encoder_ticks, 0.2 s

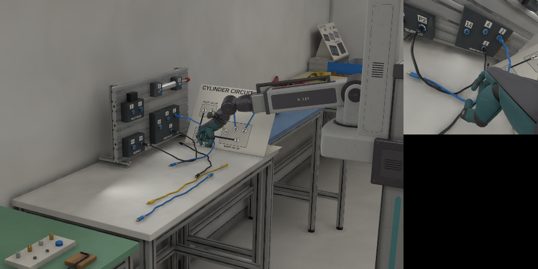R joints -11 80 36 -16 -46 51, 664 109 57, 6 23 -97, 89 -45 -5, 7, tips 17 30 105, 18 68 105, 6 36 87, -8 32 78, -18 33 70. Torso joints 697. Base. Camera -469 2328 809, 44 -86 -27, -89 -46 0
1919,2954,36,1863,1519,2624,7,17,30,105,18,68,105,6,36,87,-8,32,78,-18,33,70,697,0,0,2048

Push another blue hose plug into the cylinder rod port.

1915,2931,31,1888,1558,2586,7,17,30,105,18,68,105,6,36,87,-8,32,77,-17,32,70,697,0,0,2048
